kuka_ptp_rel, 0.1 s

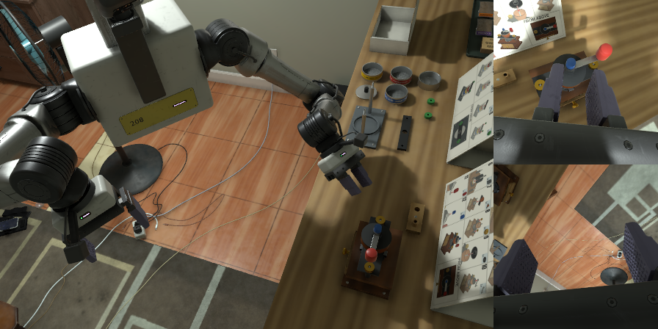R joints 110 40 -78 97 -75 98 60, 521 -168 587, 18 19 -96, 4 -98 -18, 94. L joints 12 42 -8 132 14 -84 -139, 498 355 317, 82 18 -55, 22 -98 0, 27. Torso joints 431. Camera 981 -41 1202, -60 17 -78, 42 90 -14

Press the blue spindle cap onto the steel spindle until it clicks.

END
